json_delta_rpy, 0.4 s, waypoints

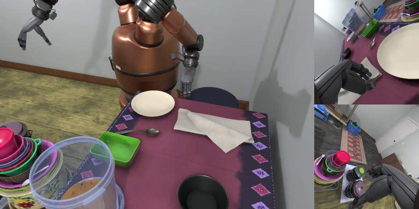R 538 109 273, 0 0 -100, 100 0 0, 81, tips 13 -10 103, 18 89 104, 3 90 105, -11 90 102. L 17 453 76, 0 -1 -100, -66 -75 1, 14, tips 13 -26 104, 18 -53 105, 3 -53 106, -10 -53 102. Camera 465 1132 617, -34 -73 -60, -90 44 -2

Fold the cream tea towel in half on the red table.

{"right": {"position": {"x": -0.1, "y": -0.1, "z": 0.1}}, "left": {"position": {"x": -2.7, "y": 156.1, "z": 2.3}, "rotation": {"roll": 0.1, "pitch": -0.2, "yaw": -18.2}, "grip": 0.45, "thumb": {"thumb_x": 0.0, "thumb_y": 11.0, "thumb_z": 0.0}, "index": {"index_x": 0.0, "index_y": -11.0, "index_z": 0.0}, "middle": {"middle_x": 0.0, "middle_y": -10.9, "middle_z": -0.6}, "ring": {"ring_x": 0.0, "ring_y": -10.5, "ring_z": 0.0}}}
